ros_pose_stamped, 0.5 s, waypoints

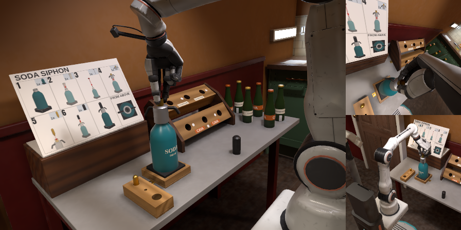R 581 -13 1060, -7 15 -99, 50 -85 -17, 15, tips 22 49 177, 34 83 178, 9 86 178, -14 61 79, -31 59 72. Base. Camera -41 544 1278, 67 -67 -32, -72 -69 -8
pose: {position: {x: 0.5813, y: -0.0132, z: 1.0602}, orientation: {x: -0.962, y: -0.260, z: 0.012, w: 0.083}}
gripper: {position: 0.0146}
thumb: {thumb_x: 0.0218, thumb_y: 0.0485, thumb_z: 0.1768}
index: {index_x: 0.0337, index_y: 0.0827, index_z: 0.1782}
middle: {middle_x: 0.0086, middle_y: 0.0862, middle_z: 0.1781}
ring: {ring_x: -0.0144, ring_y: 0.0610, ring_z: 0.0794}
little: {little_x: -0.0312, little_y: 0.0593, little_z: 0.0723}
base: {forward: 0.0000, left: 0.0000, turn_left: 0.000}

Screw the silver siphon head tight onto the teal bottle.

pose: {position: {x: 0.5810, y: -0.0133, z: 1.0594}, orientation: {x: -0.962, y: 0.260, z: -0.027, w: 0.083}}
gripper: {position: 0.0004}
thumb: {thumb_x: 0.0244, thumb_y: 0.0646, thumb_z: 0.1717}
index: {index_x: 0.0318, index_y: 0.0752, index_z: 0.1759}
middle: {middle_x: 0.0081, middle_y: 0.0774, middle_z: 0.1744}
ring: {ring_x: -0.0146, ring_y: 0.0615, ring_z: 0.0792}
little: {little_x: -0.0305, little_y: 0.0592, little_z: 0.0722}
base: {forward: -0.0001, left: 0.0000, turn_left: 0.000}
